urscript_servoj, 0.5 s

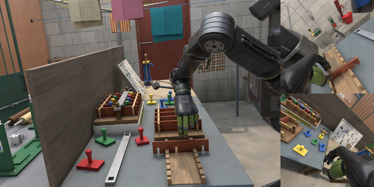R joints 98 109 -62 122 -82 85 -164, 302 -452 214, 0 0 -100, 100 0 0, 15, tips 15 32 124, 24 62 126, 6 62 126, -10 40 66, -22 39 60. L joints 130 29 -137 115 106 -96 168, 384 263 84, -2 7 -100, 19 -98 -7, 15, tips 15 -31 124, 24 -62 125, 7 -62 125, -10 -40 66, -21 -39 60. Torso joints 280. Base. Camera 304 1047 436, 27 -93 -24, -96 -26 -9
servoj([1.7034, 1.8976, -1.0855, 2.1361, -1.4383, 1.4830, -2.8685]) # right
rq_move(215) # right
set_thumb([0.015, 0.032, 0.124]) # right
set_index([0.024, 0.062, 0.126]) # right
set_middle([0.006, 0.062, 0.126]) # right
set_ring([-0.010, 0.040, 0.066]) # right
set_little([-0.022, 0.039, 0.060]) # right
servoj([2.2625, 0.5073, -2.3909, 2.0150, 1.8418, -1.6754, 2.9244]) # left
rq_move(214) # left
set_thumb([0.015, -0.031, 0.124]) # left
set_index([0.024, -0.062, 0.125]) # left
set_middle([0.007, -0.062, 0.125]) # left
set_ring([-0.010, -0.040, 0.066]) # left
set_little([-0.021, -0.039, 0.060]) # left
set_torso([0.280])
set_base([0.000, 0.000, 0.0000])

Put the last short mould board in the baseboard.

servoj([1.7034, 1.8973, -1.0847, 2.1372, -1.4384, 1.4837, -2.8672]) # right
set_ring([-0.010, 0.041, 0.066]) # right
set_little([-0.021, 0.039, 0.060]) # right
servoj([2.2087, 0.4908, -2.4094, 2.0181, 1.7946, -1.6414, 2.9617]) # left
set_thumb([0.015, -0.031, 0.125]) # left
set_little([-0.022, -0.040, 0.059]) # left
set_base([0.000, 0.000, 0.0001])
